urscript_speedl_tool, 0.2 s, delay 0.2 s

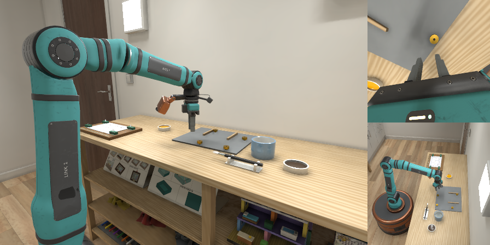R 33 257 961, -1 100 0, 18 0 -98, 32. Base. Camera 1180, 0 23 97, 100 2 0

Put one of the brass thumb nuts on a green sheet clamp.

speedl(in_tool([0.011, 0.009, 0.048, 0.00, 0.00, 0.00]), a=5)
rq_move(180)
set_base([0.000, 0.000, 0.00])
